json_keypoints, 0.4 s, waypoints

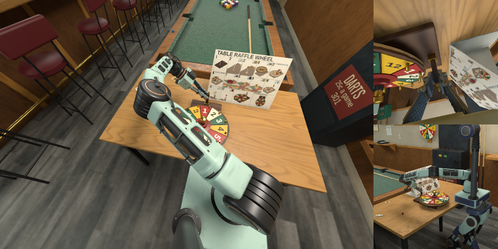R 537 170 107, 1 -75 -66, 100 1 0, 15. Base. Camera -14 151 661, 50 12 -86, 24 -97 0
{"arm": {"points": [536.4, 260.6, 185.9, 519.9, 169.9, 107.2, 554.8, 170.3, 107.2]}, "base": [0.0, 0.0, 0.000]}

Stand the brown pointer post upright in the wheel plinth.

{"arm": {"points": [536.0, 261.3, 175.3, 527.1, 170.9, 96.2, 547.1, 171.1, 96.2]}, "base": [0.0, 0.3, 0.000]}
